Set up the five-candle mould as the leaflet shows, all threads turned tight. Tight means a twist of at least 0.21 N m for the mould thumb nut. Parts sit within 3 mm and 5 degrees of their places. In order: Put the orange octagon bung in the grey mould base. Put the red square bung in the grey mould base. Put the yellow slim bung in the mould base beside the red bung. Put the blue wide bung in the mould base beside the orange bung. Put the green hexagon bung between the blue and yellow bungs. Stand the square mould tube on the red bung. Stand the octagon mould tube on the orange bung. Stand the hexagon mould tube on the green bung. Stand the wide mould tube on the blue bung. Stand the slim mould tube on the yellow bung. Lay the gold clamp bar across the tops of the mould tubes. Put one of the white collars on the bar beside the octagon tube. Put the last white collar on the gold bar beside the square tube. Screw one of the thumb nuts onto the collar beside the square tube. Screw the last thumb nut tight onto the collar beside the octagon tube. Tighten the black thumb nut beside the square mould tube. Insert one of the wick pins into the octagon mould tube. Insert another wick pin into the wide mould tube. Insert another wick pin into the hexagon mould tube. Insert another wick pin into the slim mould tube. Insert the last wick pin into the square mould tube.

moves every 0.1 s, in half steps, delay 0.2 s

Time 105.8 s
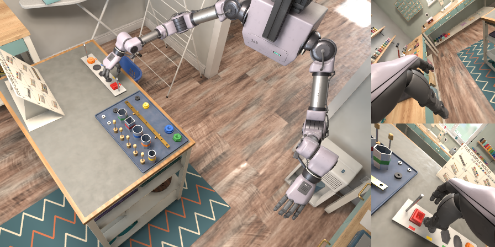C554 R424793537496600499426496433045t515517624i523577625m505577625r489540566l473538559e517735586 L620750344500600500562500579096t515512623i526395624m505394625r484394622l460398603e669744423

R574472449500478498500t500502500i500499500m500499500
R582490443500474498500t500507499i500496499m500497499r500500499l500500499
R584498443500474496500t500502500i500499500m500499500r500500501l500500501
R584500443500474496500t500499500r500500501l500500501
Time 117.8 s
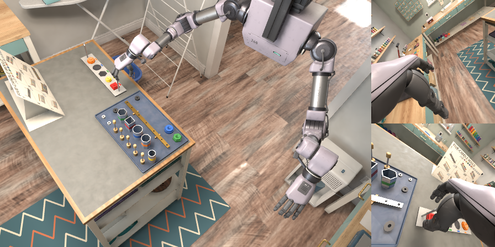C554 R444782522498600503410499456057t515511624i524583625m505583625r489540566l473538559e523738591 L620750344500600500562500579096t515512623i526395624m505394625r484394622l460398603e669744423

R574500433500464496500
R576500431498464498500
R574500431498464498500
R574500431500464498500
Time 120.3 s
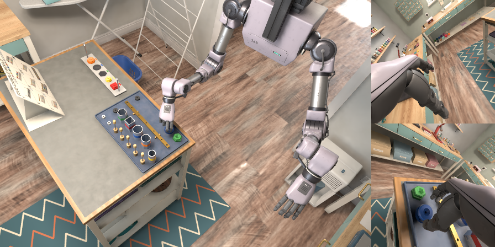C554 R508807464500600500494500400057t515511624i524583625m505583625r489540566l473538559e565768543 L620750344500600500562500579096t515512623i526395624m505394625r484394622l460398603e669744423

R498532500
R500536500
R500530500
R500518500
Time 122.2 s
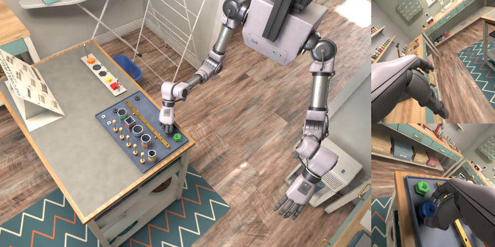C554 R508815464500600500494500400040t515519624i523574625m505575625r489540565l473538558e566768543 L620750344500600500562500579096t515512623i526395624m505394625r484394622l460398603e669744423

Rt503522495i499489498m500487496l500500498
Rt503518496i499491499m500489497r500500497l500500498
R500496500l500501498
R500472500r500501497l500501498
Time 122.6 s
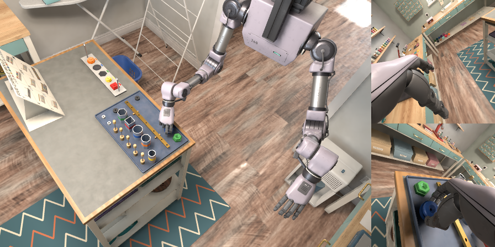C554 R508815464500600500494500400039t514520624i523573625m505575625r489540561l473538555e566768543 L620750344500600500562500579096t515512623i526395624m505394625r484394622l460398603e669744423

R500444500l500501498
R500416500
R500400500t503520496i499490498r500501498l500501499
R496394502t503522495i499489497m500487496l500501499
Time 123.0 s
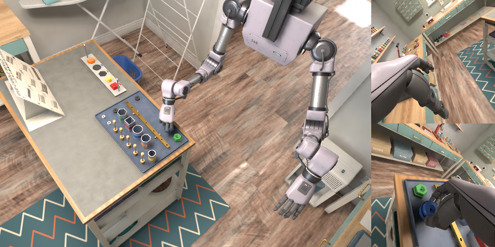C554 R508808464500600500494500400039t515520624i523573626m505575626r488541558l473539553e565768543 L620750344500600500562500579096t515512623i526395624m505394625r484394622l460398603e669744423

R486396508500502498500t503525494i499488497m500486496r500501499
R465424529500506498500t503526493i499487497m500486495r500501500l500501499
R442452552500512500500
R426478567500514500500t503523495i499489498m500487496
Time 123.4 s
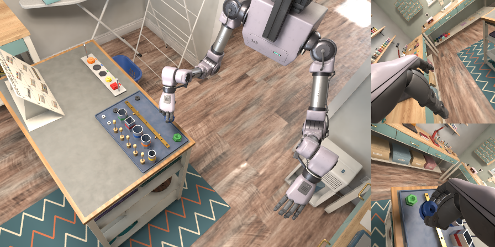C554 R507786465500600500493500400039t515520624i523573625m505575626r488542556l472540551e560767541 L620750344500600500562500579096t515512623i526395624m505394625r484394622l460398603e669744423

R420494569500516498500t502518496i499491498m500489496
R418500571500516500500
R420500571500516500500
R420500569500516500500m500490497
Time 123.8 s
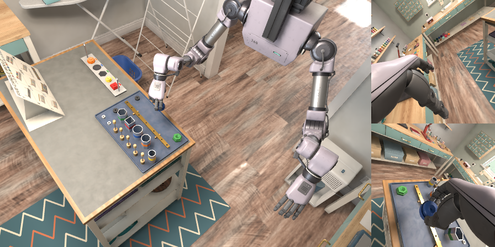C554 R492780478500600500483500401039t515520624i523573625m505575626r488543556l472540551e542762560 L620750344500600500562500579096t515512623i526395624m505394625r484394622l460398603e669744423

R418500571500516500500
R420502571500516500500
R422500569500516500500
R418500571500516502500
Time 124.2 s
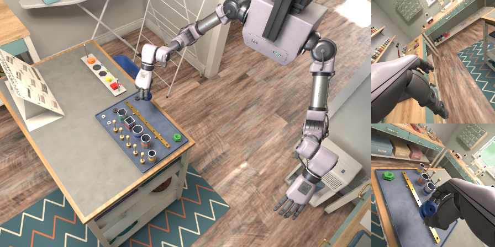C554 R474780494500600500471500404039t515520624i523573625m505574625r488543556l472540551e528748581 L620750344500600500562500579096t515512623i526395624m505394625r484394622l460398603e669744423

R420500571500516502500t502520495m500489496
R420500571500516500500t503523495i499489498m500488496
R420500569500516500500t503525494i499488498m500486496
R420500569500516502500t503522495i499489498m500487496
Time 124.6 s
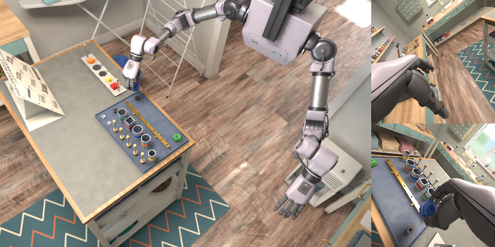C554 R456780509500600500460500408039t515520624i523573625m505575625r488543556l472540551e519732593 L620750344500600500562500579096t515512623i526395624m505394625r484394622l460398603e669744423

R426500567500516502500t503525493i499488497m500486495
R438500554500512500500t503526493i499487497
R453500540500510500500
R477500521m500485495
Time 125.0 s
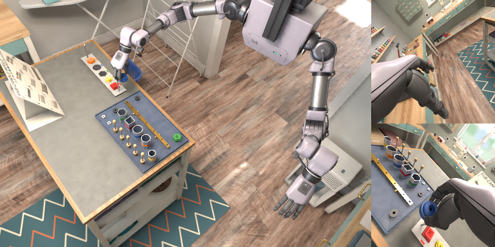C554 R439780525500600500449500414039t515520624i523573625m505575626r488543556l472540551e515724595 L620750344500600500562500579096t515512623i526395624m505394625r484394622l460398603e669744423

R492500508t503522495i499489498m500487496
Rt502518496i499491498m500489496
hold
B500499500
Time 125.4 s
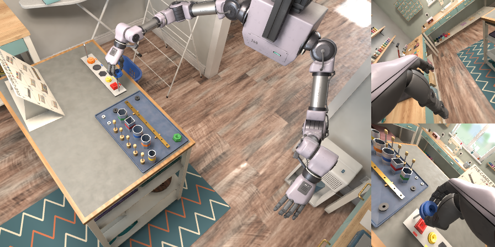C554 R433780530500600499445500416039t515520624i523573625m505575626r488543556l472540551e513723594 L620750344500600500562500579096t515512623i526395624m505394625r484394622l460398603e669744423

B500493500
B498481499
B496468499
B495457499
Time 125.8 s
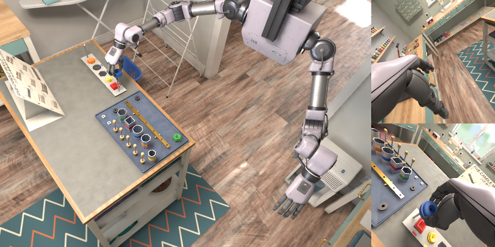C554 R431780531500600499445500416039t515520624i523573625m505575625r488543556l472540551e512723595 L619749345500600500562500579096t515512623i526395624m505394625r484394622l460398603e668744424

B494448499
B493443498
B492438498
B492439499
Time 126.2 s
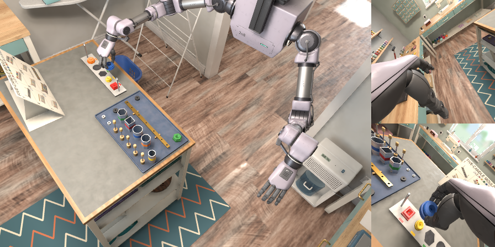C554 R417780546500600500445500417039t515520624i523573625m505575625r488543556l472540551e500723607 L604749360500600500562500578096t515512623i526395624m505394625r484394622l460398603e655744436

B493442499
B494451499
B495459499
B496470499
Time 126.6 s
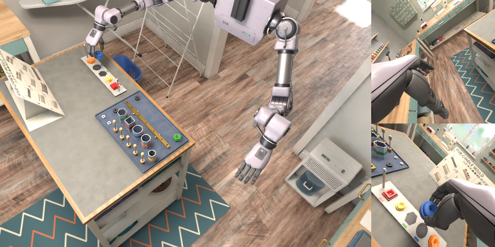C554 R399780566500600500444500417039t515520624i523573625m505575625r488543556l472540551e482723627 L585750379500600500563500578096t515512623i526395624m505394625r484394622l460398603e636744455

B498482499
hold
hold
hold
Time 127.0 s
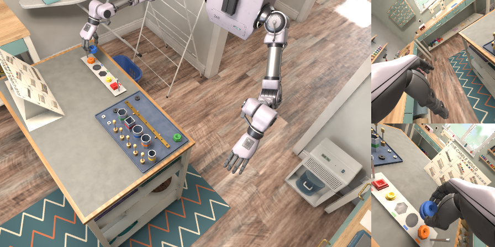C554 R390780575500600500444500417039t515520624i523573625m505575625r488543556l472540551e472723638 L576750387500600500563500578096t515512623i526395624m505394625r484394622l460398603e625744465

hold
hold
R500530502500500504500
R500562504500500506500
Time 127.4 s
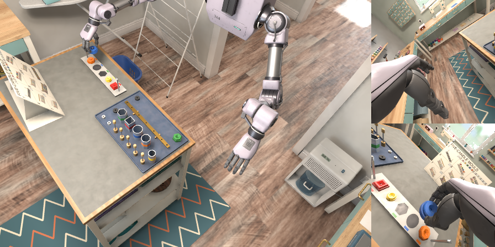C554 R391780575500600500444500417039t515520624i523573625m505575625r488543556l472540551e472723637 L577750387500600500563500578096t515512623i526395624m505394625r484394622l460398603e626744465

R502586504500500504500t503520496m500488496
R498590502
R500588500
R500576498t502523495i499490498m500487496
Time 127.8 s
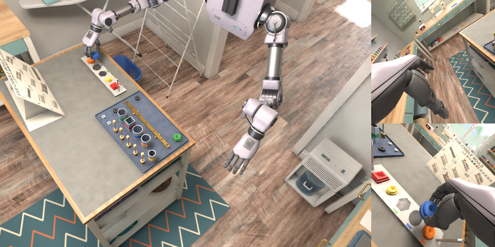C554 R391794575498600500444498417039t515520624i523573625m505574625r488543556l472540551e475731634 L576750387500600500563500578096t515512623i526395624m505394625r484394622l460398603e626744465

R500556500t503525494i499488498m500486495
R500534500t503526493
R500520500t502523495i499489498m500487496
R500510500t502518496i499492498m500489496
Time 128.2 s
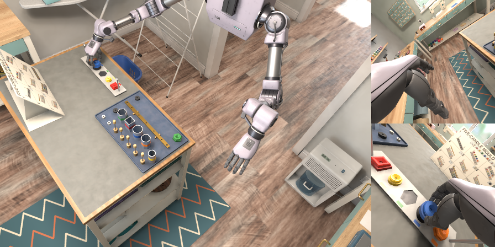C554 R391809575498600500445498417039t515520624i523573625m505575625r488543556l472540551e477740624 L576750387500600500563500578096t515512623i526395624m505394625r484394622l460398603e626744465

hold
hold
R500500500
hold
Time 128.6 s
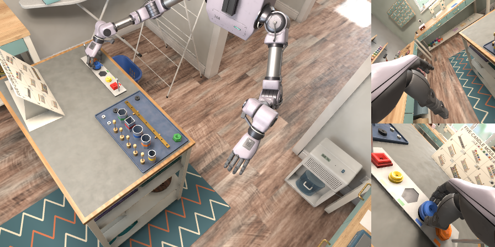C554 R391811575497600500444498417039t515520624i523573625m505575625r488543556l472540551e478741622 L576750387500600500563500578096t515512623i526395624m505394625r484394622l460398603e626744465

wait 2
R498502500
R498506500498500500500
R500508500
R500510500
R498512500
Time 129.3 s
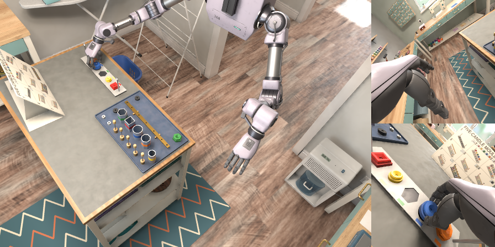C554 R391812575497600499444498417039t515520624i523573625m505575625r488543556l472540551e477741621 L576750387500600500563500578096t515512623i526395624m505394625r484394622l460398603e626744465

R498512500
R500512500
R502514500t502520496
Rt502523495i499490498m500487496
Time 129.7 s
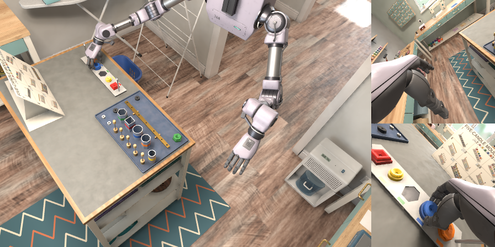C554 R390814575497600499444497417039t515519624i523573625m505574625r488543556l472540551e477741619 L576750387500600500563500578096t515512623i526395624m505394625r484394622l460398603e626744465

Rt502526494i499489498m500487496
Rt502527493m500486495
hold
Rt501520496i500492499m500489497
R502504500t500507499i500497500m500496499
R502500500t500499500i500501500m500501500
R502500500
Rt500499500i500501500m500501500
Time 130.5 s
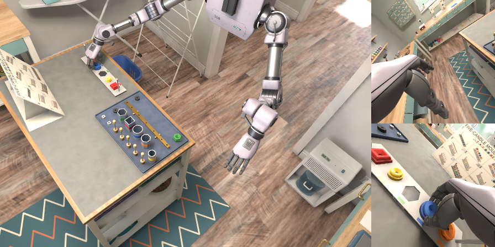C554 R390814575497600499444498417040t515519624i523573625m505574625r488543556l472540551e477742619 L576750387500600500563500578096t515512623i526395624m505394625r484394622l460398603e626744465

Rm500501500
Rt500497500i500503500m500503500
Rt500493500i501507500m500507500r500499503l500499502
Rt500494500m500505500r500499505l501498505
Rt500497500m500503500r500499505l501497506
Rr500499505l500498505
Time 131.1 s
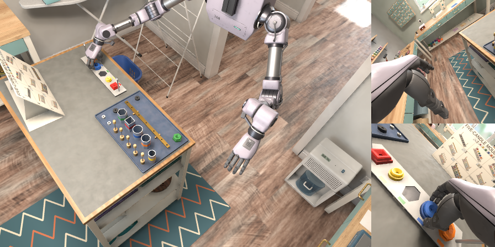C554 R391814575497600499444498417049t515514624i523578625m505579625r488543557l472540551e477742619 L576750387500600500563500578096t515512623i526395624m505394625r484394622l460398603e626744465

R500486500r500499505l500500504
R500462500t500501500r500499504
R498434502
R498412502
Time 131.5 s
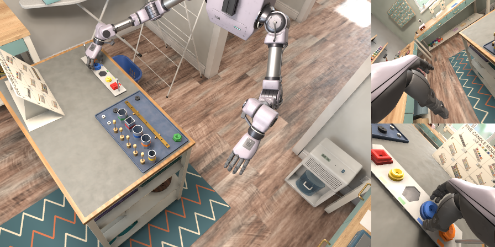C554 R391813575497600499444497417055t515511624i524581625m505581625r489541564l473537558e477741620 L576750387500600500563500578096t515512623i526395624m505394625r484394622l460398603e626744465

R502398498
R508398490500498500500
R519418469500494500500
R536446441500490498500
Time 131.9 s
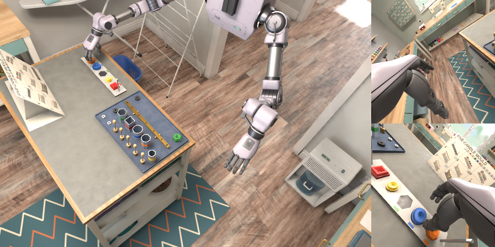C554 R391795575497600499444498417055t515512624i524581625m505581625r489540566l473538559e476733632 L576750387500600500563500578096t515512623i526395624m505394625r484394622l460398603e626744465

R549474418500488498500t500501500i500499500
R553492408500486498500t500508500i500496500m500497500r500500499
R553500410500486498500t500501500i500499500m500499500r500500501
R555500408500486500500t500506500i500497500m500497500r500499500
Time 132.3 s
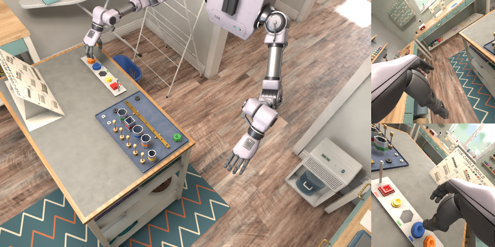C554 R398782563497600500450498413054t515512624i524581625m505581625r489540566l473538559e475730634 L576750387500600500563500578096t515512623i526395624m505394625r484394622l460398603e626744465

R555500408500486500500t500498500i500501500m500499500r500500501
R553500408500484498500
R553500410500484498500i500501500m500501500
R555500408500486500500
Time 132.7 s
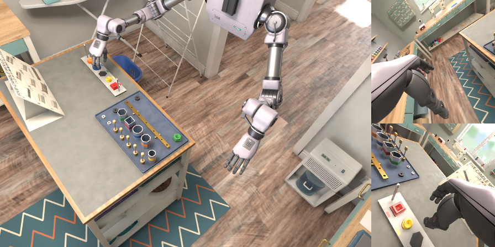C554 R410782543498600499459499409047t515517624i523579625m505579625r489540566l473538559e480744620 L576750387500600500563500578096t515512623i526395624m505394625r484394622l460398603e626744465

R557500408500486500500
R553500410500486500500
R553500410500486498500
R555500410502486498500
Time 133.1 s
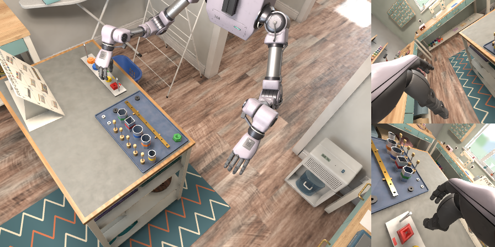C554 R422782523498600499470499405050t515514624i523580625m505580625r489540567l473538559e487754600 L576750387500600500563500578096t515512623i526395624m505394625r484394622l460398603e626744465

R555500410502486500500
R553498410500486500500
R553500412500486498500
R553500410500486498500
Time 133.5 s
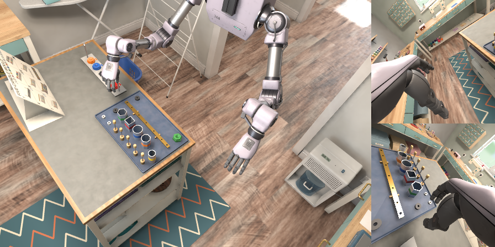C554 R434782503499600500480500402050t515514624i523580625m505580625r489540567l473538559e495757578 L576750387500600500563500578096t515512623i526395624m505394625r484394622l460398603e626744465

R547500420500486500500
R538498437500490500500
R525500461500494500500
R509500484
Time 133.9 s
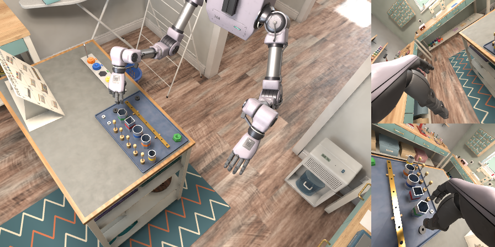C554 R445782484500600500491500400050t515514624i523580625m505580625r489540567l473538559e503754560 L576750387500600500563500578096t515512623i526395624m505394625r484394622l460398603e626744465

hold
hold
hold
B498503503
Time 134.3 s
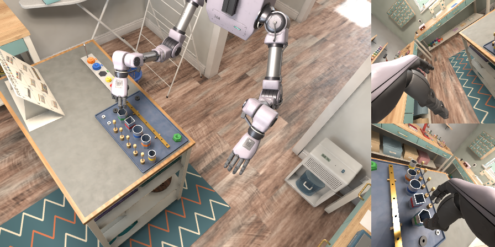C554 R449782479500600500494500400050t515514624i523580625m505580625r489540567l473538559e505753555 L576750387500600500563500578096t515512623i526395624m505394625r484394622l460398603e626744465

B491512512
B481523525
B473532537
B466539545
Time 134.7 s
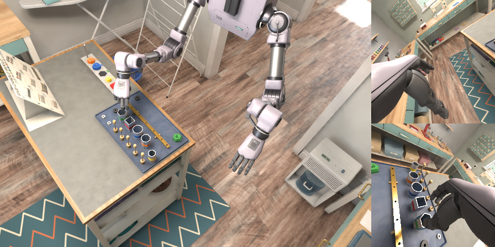C554 R454781476500600500496500400050t515514624i523580625m505580625r489540567l473538559e508753554 L585750387500600500561500579096t515512623i526395624m505394625r484394622l460398603e630744465

B463543549
B464542547
B467539543
B474531535
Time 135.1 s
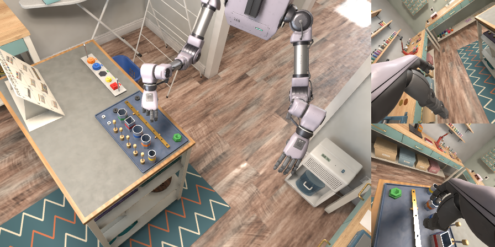C554 R492782460500600500510500401050t515514624i523580625m505580625r489540567l473538559e532753545 L633750389500600500549500587096t515512623i526395624m505394625r484394622l460398603e664744473

B483521524
B492510512
hold
hold
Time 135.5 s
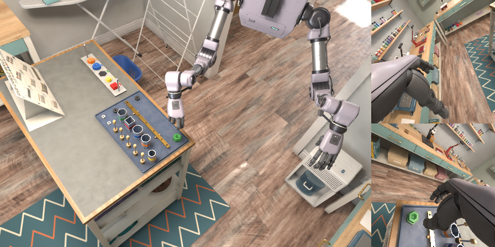C554 R519782452500600500520500402050t515514624i523580625m505580625r489540567l473538559e554753540 L667750395500600500541500591096t515512623i526395624m505394625r484394622l460398603e693744483

R500500500
hold
hold
hold
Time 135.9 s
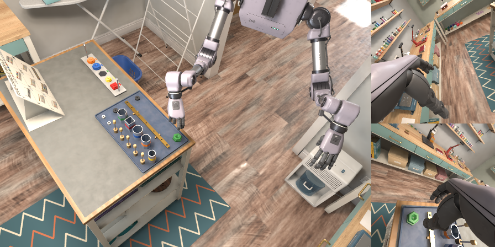C554 R519782452500600500520500402050t515514624i523580625m505580625r489540567l473538559e554753540 L666750395500600500541500591096t515512623i526395624m505394625r484394622l460398603e694744483

R504526498
R506554496
R506574498
R502580500
R500572500
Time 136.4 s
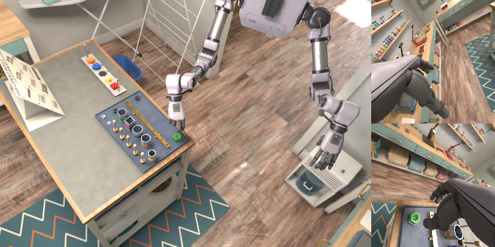C554 R519787451500600500520500402050t515514624i523580625m505580625r489540567l473538559e555754540 L666750395500600500541500591096t515512623i526395624m505394625r484394622l460398603e694744483

R500560500
R500540500
R500526500
R500516500
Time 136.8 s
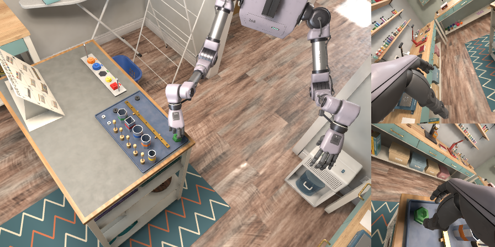C554 R520803451500600500520500402050t515514624i523580625m505580625r489540567l473538559e556755542 L666750395500600500541500591096t515512623i526395624m505394625r484394622l460398603e694744483

R500508500
hold
hold
hold
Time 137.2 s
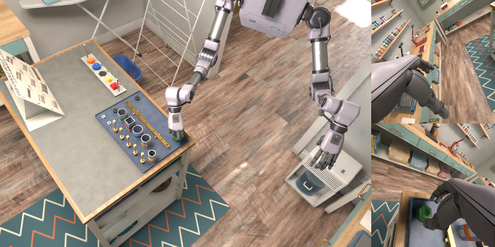C554 R520807451500600500520500402050t515514624i523580625m505580625r489540567l473538559e556755542 L666750395500600500541500591096t515512623i526395624m505394625r484394622l460398603e694744483

R498516500
R498532498500498500500
R498534500
R500526500
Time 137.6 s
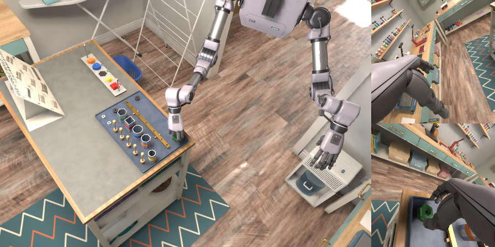C554 R520810451500600500520500402050t515514624i523580625m505580625r489540567l473538559e556755542 L666750395500600500541500591096t515512623i526395624m505394625r484394622l460398603e694744483

R500516500
hold
hold
Rt500502500i500498500m500499500
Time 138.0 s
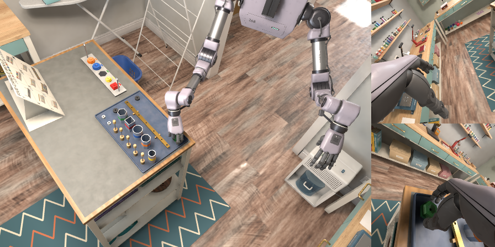C554 R520815451500600500521500402050t515514624i523580625m505580625r489540567l473538559e555754541 L666750395500600500541500591096t515512623i526395624m505394625r484394622l460398603e694744483

Rt500505500i500495500m500495500
Rt500505500
Rt500505500i500495500m500495500
Rt500504500i500495500m500495500
Rt500504500i500495500m500495500
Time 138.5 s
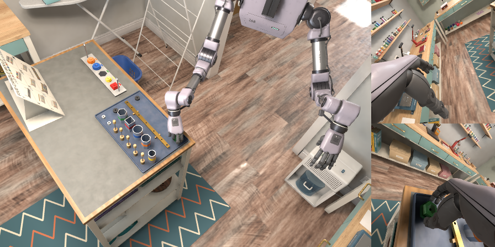C554 R519815451500600500521500402043t515518624i523576625m505576625r489540567l473538559e555754541 L666750395500600500541500591096t515512623i526395624m505394625r484394622l460398603e694744483

Rt500499500i500495500m500495500
Rt500506499i500498499m500499499r500500499
Rt501517496i500494498m500495498r500500497l500500498
Rt502527493i499490498m500491497
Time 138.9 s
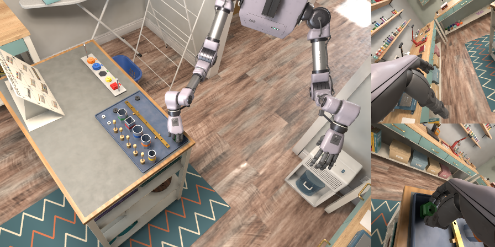C554 R519815451500600500521500402037t515519625i523571626m505571625r489540567l473538559e555754541 L666750395500600500541500591096t515512623i526395624m505394625r484394622l460398603e694744483

Ri499488497m500489496r500500497l500500498
Rt503525493i499486497m500487496r500500497l500500498
Rr500500497l500500498
Rr500500497l500500498
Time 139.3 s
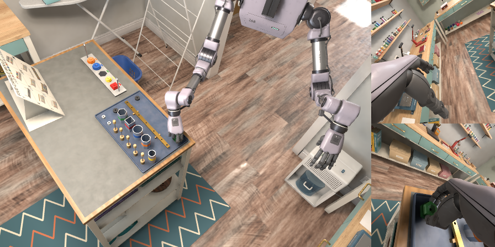C554 R519815451500600500521500402034t514523624i523571625m505572625r489540563l473538557e555754541 L666750395500600500541500591096t515512623i526395624m505394625r484394622l460398603e694744483

Ri499487497r500500497l500500498
R500496500
R500474500r500501497l500501498
R500446500
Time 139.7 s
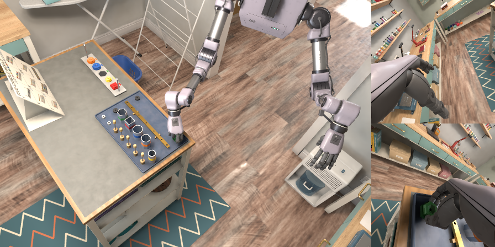C554 R520815451500600500521500402034t514522624i523571625m505572625r489540559l473538555e555754541 L666750395500600500541500591096t515512623i526395624m505394625r484394622l460398603e694744483

R500420500
R500404500r500501499l500501498
R498400500
R492400506500502500500
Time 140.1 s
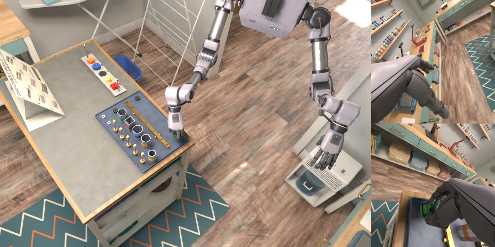C554 R520804451500600500520500402034t514522624i523571625m505572625r488541557l473539553e555755542 L666750395500600500541500591096t515512623i526395624m505394625r484394622l460398603e694744483

R473418527500508500500
R452446548502514498500
R436472562502520498500
R428490568500522500500
